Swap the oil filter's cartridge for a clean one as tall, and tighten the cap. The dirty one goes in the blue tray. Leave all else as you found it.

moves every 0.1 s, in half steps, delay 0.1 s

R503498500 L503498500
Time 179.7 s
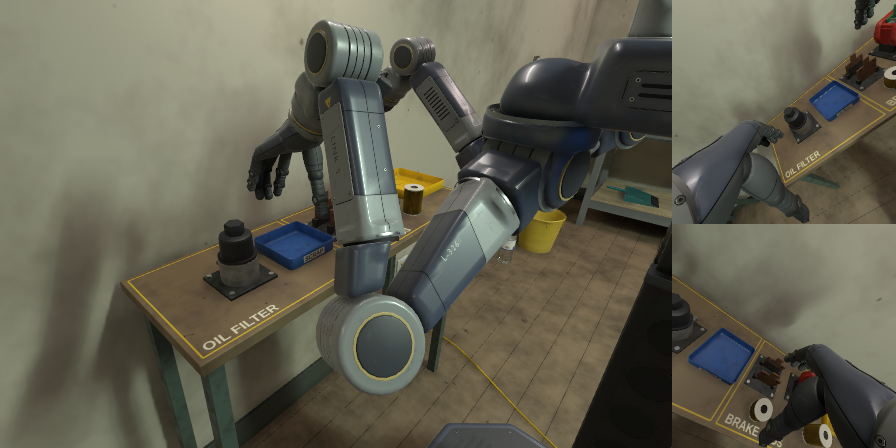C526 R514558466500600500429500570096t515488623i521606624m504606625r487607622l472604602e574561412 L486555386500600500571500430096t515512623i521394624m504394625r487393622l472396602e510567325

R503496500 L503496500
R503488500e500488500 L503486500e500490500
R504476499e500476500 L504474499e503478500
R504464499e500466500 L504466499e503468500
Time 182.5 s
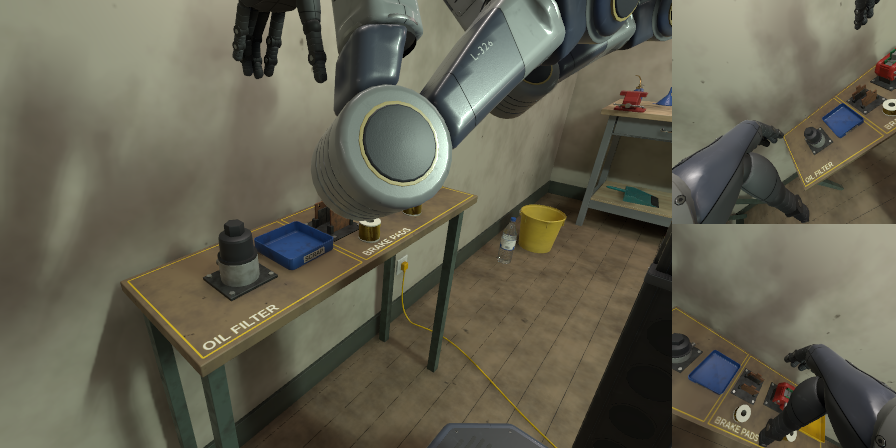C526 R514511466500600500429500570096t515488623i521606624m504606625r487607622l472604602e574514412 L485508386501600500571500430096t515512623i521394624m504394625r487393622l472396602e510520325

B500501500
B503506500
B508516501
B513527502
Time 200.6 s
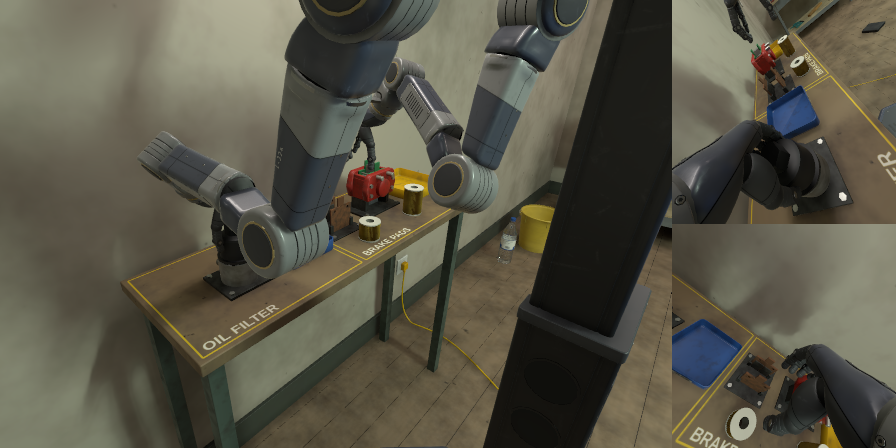C526 R513569484500600500426500567074t515502625i521591626m504591625r488592622l473590609e557556406 L446597429500600500456500410064t513489624i521409626m504410625r488413622l472410609e485556359

L508498503501392502500t505464492i499519499m500514499r500504500l500503501
L505498506501396502500t505466492
L504498507500400500500t505467493r500504499
L502498506501408502500t504467493i500517500m500512499r500503499
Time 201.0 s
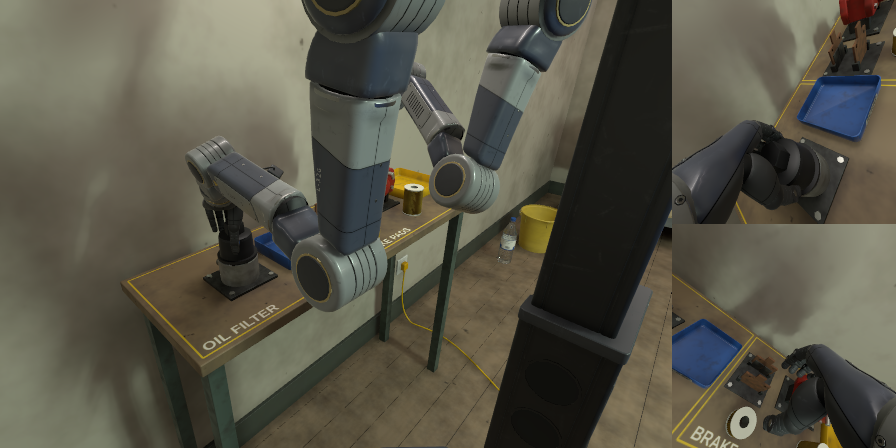C526 R513569484500600500426500567074t515502625i521591626m504591625r488592622l473590609e557556406 L446596429500600499535499406064t514489624i521409626m504410625r488416622l472412609e503561350

L502498506501412502500r500501500
L501498507501412502500r500497500
L498498507501412502500e491498529
L498498507501406502500t504467493i499516500r500498500
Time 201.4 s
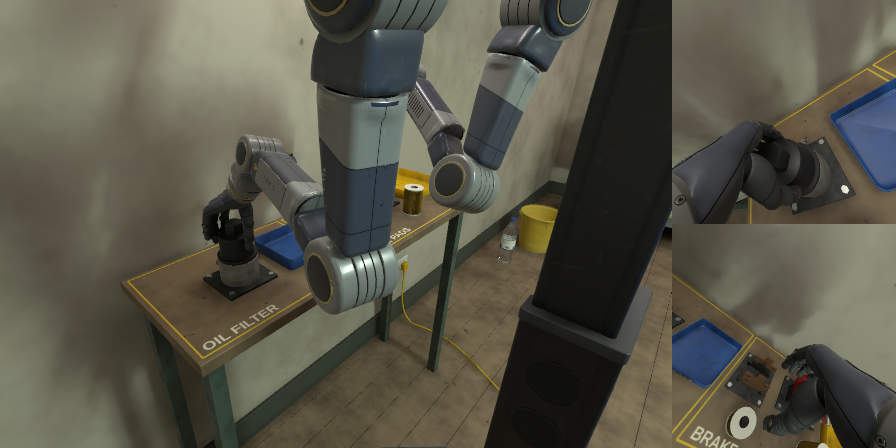C526 R513569484500600500426500567074t515502625i521591626m504591625r488592622l473590609e556556406 L447596430501600500590499456064t514489624i521410626m503411625r488416621l472413610e506561350

L497498505500396503500r500503500
L494498505500390503500
L493498504501390502500
L493498501501390502500i500515500m501510499r500498500
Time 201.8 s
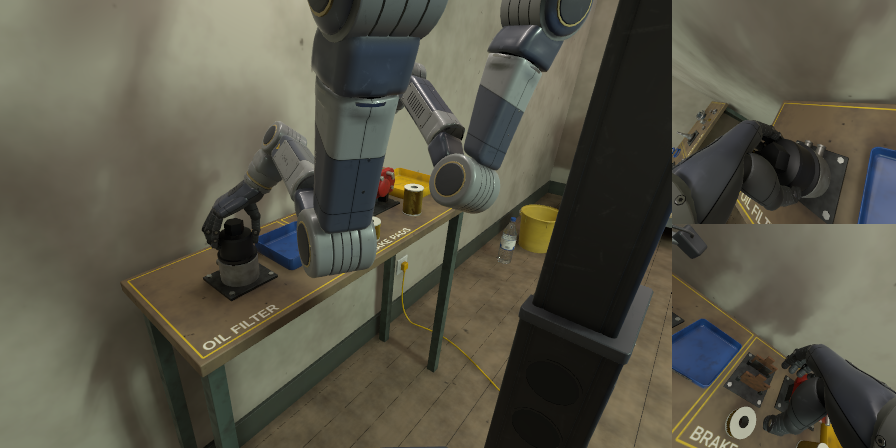C526 R514569484500600500426500567074t515502625i521591626m504591625r488592622l473590609e556556406 L447596431500600500597500525064t513490624i520410626m503411625r488418621l472413610e501559362

L492498499498390501500t505470495i500513500m501509499
L492498499498390501500t502486499i500506500m500504500r500499500
L492496497500392500500t501500500i500499500m499500500r500501500
L495496497500456500500t501502500i500498500m500498500r500499500l500498500
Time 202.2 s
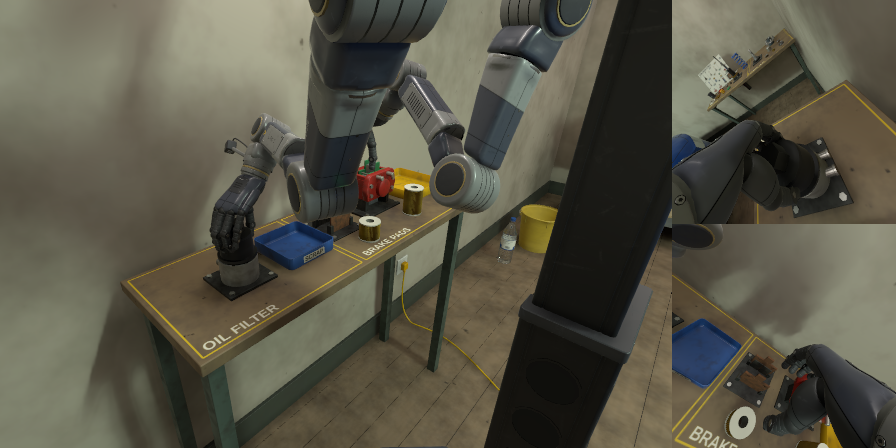C526 R514569484500600500426500567074t515502625i521591626m504591625r488592622l473590609e556556406 L446596431500600500546500589065t511490624i520410626m503411625r488416621l472413610e495549384

L497498497498546501500t502502500i500497500m500497500r500498500l500497499
L502498496501596502500t502503500i500496500m501496500r500496500l500496499
L507498496500608500500t501511500i500492500m501493500r500490500l500493498
L507498496498610501500t501510500i501494500m501496500
